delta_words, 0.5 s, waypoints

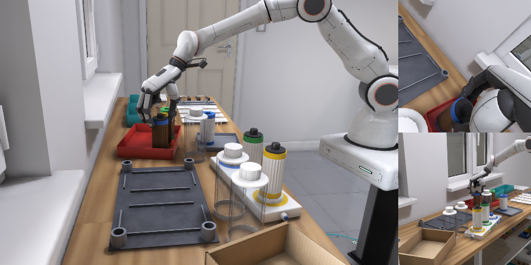R -129 350 1107, 1 100 0, -87 1 -48, 48, tips 21 31 176, 34 101 178, 9 100 178, -14 60 80, -31 60 72. Base. Camera 484, 1 33 94, 100 -3 0

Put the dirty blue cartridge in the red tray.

R left 1 down 11 tipaway 0 close 2t500499500m500500500r500500500l501500500 B500500500
